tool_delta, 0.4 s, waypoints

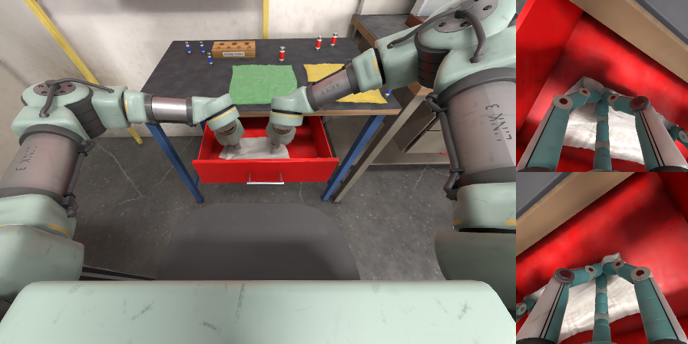R 65 479 475, 0 88 47, 50 41 -76, 0, tips 0 -8 144, 10 4 143, -5 2 144. L -96 480 473, 0 88 47, 50 -40 77, 1, tips 0 8 145, 11 -5 145, -5 -2 144. Base. Head 0 55. Camera 1189, -1 82 57, 100 1 0

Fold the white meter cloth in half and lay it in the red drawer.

R506490526511506500500t500511494i488495493m515492490 L507510525489507500499t500489494i484508491m513507492 B500500500
